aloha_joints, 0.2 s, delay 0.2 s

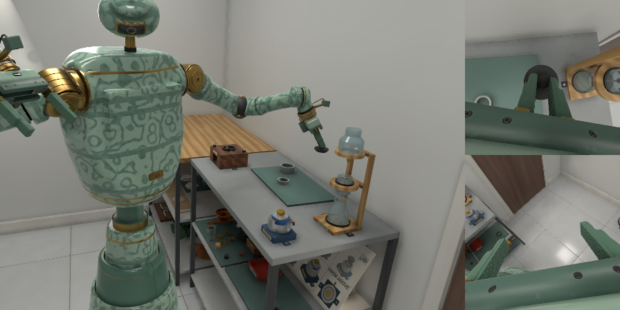R joints -35 62 93 143 -105 106 -26, 277 -377 473, 71 28 -64, 40 -92 4, 110. L joints 9 62 11 103 77 -107 -102, 442 583 256, 39 33 -86, 65 -76 0, 18. Torso joints 421. Base. Camera 978 -705 673, -57 75 -34, 79 62 5
[0.158, 1.088, 0.186, 1.793, 1.348, -1.871, -1.789, 0.16, -0.612, 1.082, 1.621, 2.497, -1.837, 1.858, -0.446, 1.00, 0.421, 0.000, 0.000, 0.000]

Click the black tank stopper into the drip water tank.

[0.576, 1.142, -0.100, 1.834, 1.605, -2.131, -1.628, 0.00, -0.613, 1.078, 1.617, 2.498, -1.838, 1.855, -0.447, 1.00, 0.423, 0.000, 0.000, -0.001]
